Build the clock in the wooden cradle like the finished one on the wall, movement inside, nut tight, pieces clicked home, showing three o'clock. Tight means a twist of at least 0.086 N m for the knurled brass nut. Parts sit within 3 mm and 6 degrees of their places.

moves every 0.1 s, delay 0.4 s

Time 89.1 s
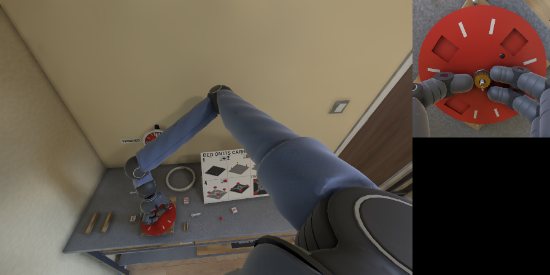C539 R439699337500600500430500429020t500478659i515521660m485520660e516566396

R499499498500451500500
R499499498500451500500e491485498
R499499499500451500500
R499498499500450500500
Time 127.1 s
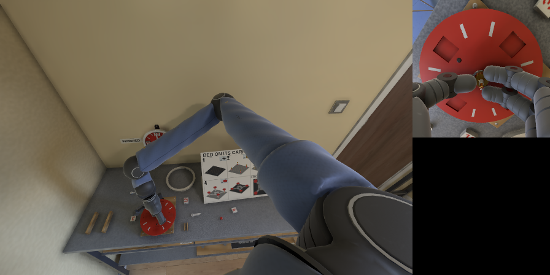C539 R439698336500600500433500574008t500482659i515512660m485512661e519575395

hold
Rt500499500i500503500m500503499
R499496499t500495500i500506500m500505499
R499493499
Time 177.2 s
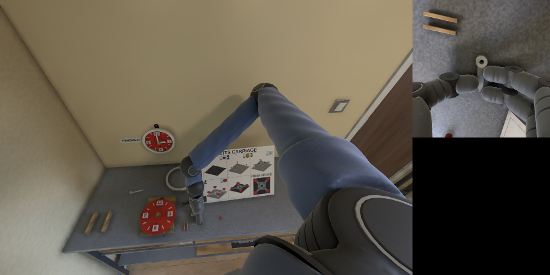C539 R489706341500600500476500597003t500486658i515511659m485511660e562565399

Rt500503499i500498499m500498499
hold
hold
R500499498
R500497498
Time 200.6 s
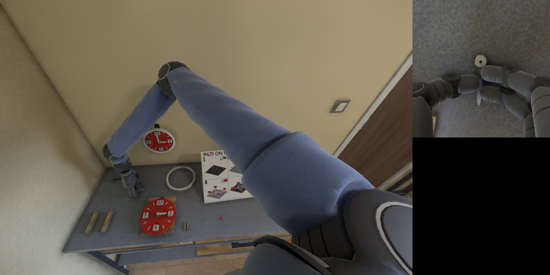C539 R395704374497600503470496595000t500487659i515509661m485509660e477540378

R515488489496539523500
R513490489490540519500
R514492488486539516500
R514492489484538514500e531524509
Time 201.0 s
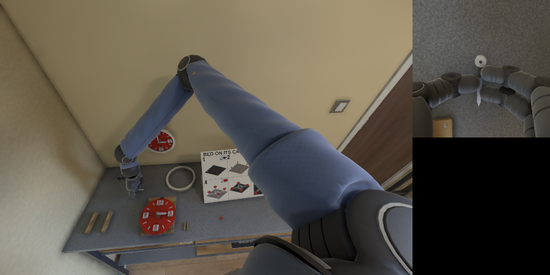C539 R398696372471594520504480598000t500487659i515509661m485509660e493538388

R514493490484538513500e526523507
R513494490483538513500e526523507
R513496489483537512500e523524504
R513495490483538512500e523523505
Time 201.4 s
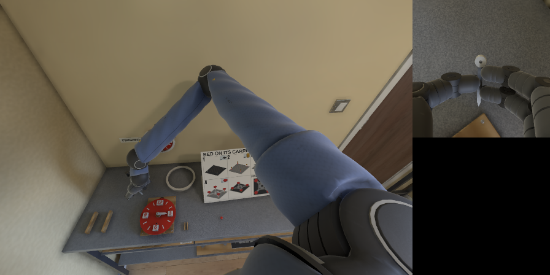C539 R404691367460587529560501580000t500487659i515509661m485509660e509548394

R514496489483538512500e522522504
R513495489483538512500e520521502
R513496489483538512500e519521501
R513496489483538512500e520521501
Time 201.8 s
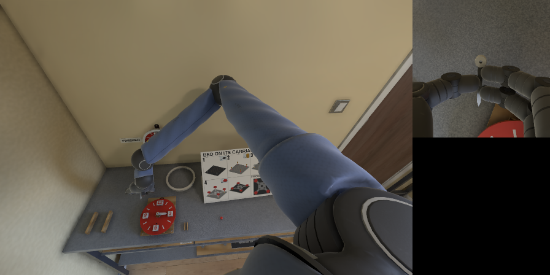C539 R410689364460587529590530532000t500487659i515509661m485509660e519558397

R513496490484538512500e519520501
R514497489484538512500e518520500
R514497490484539512500e516519499
R514498489483539512500e517518499
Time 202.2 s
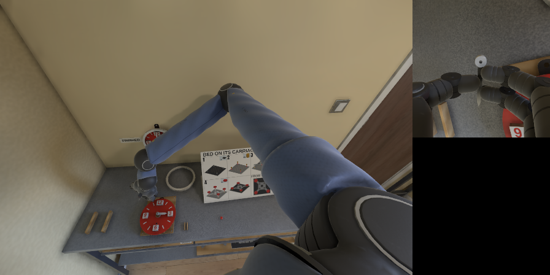C539 R416688359461588529584546471000t500487659i515509661m485509660e528566398

R512498490483538512500e517516499
R513499489483538511500e514516498
R513498490483538509500e512517498
R512498490482538505500e505517497
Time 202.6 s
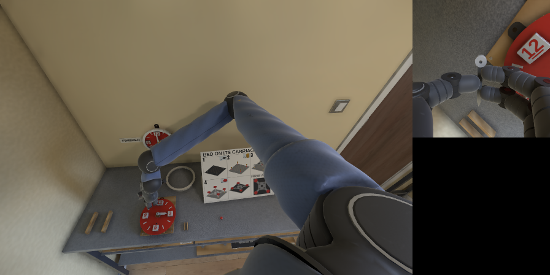C539 R421687356462588529550546427000t500487659i515509661m485509660e535575398

R511498491481537501500
R510499491480537497500
R510499491480538494500
R510499491482539494500e486482503
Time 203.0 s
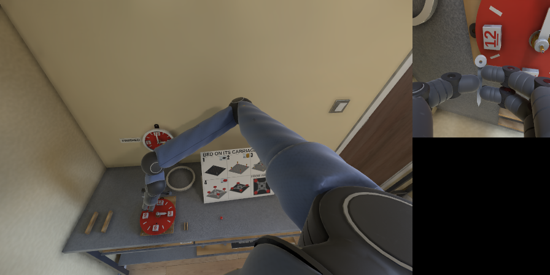C539 R427686352463589527494527404000t500487659i515509661m485509660e540581397

R512500490485541496500e483460506
R511501490488541497500e478445506
R511504491490540496500e483464503
R509504493491532493500e487484500
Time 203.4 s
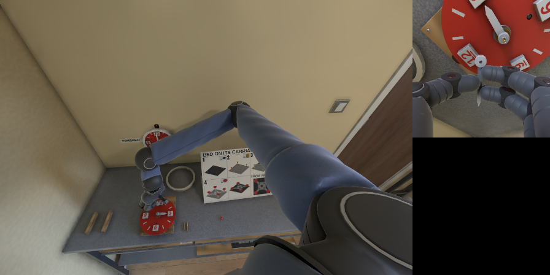C539 R432686348475595518443501418000t500487659i515509661m485509660e537584396

R507505495491522491500e487488499
R502502498494512493500e487486499
R500500499497505497500
R500499498
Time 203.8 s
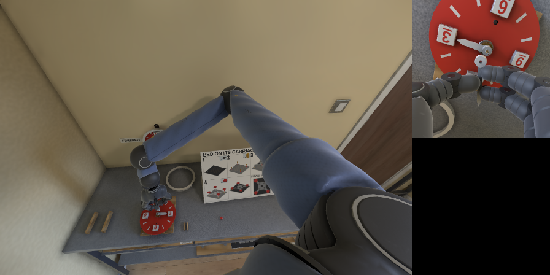C539 R438688344490599508404492472000t500487659i515509661m485509660e529567398

hold
hold
R498499499
R497499499
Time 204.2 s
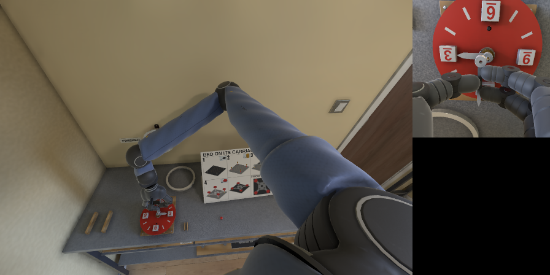C539 R441690343500600500400500494000t500487659i515509661m485509660e524563397

R495500499500499500500
R494500498
R494500498
R496500499
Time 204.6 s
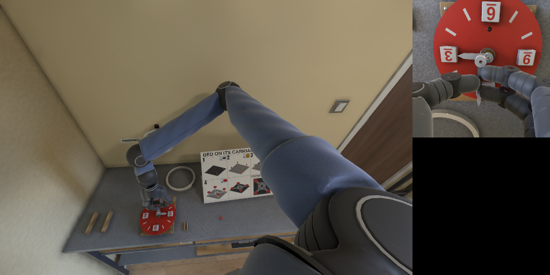C539 R441689343500600500400500494000t500487659i515509661m485509660e524563398

R498501499
R499501499
R499501498
R499501498
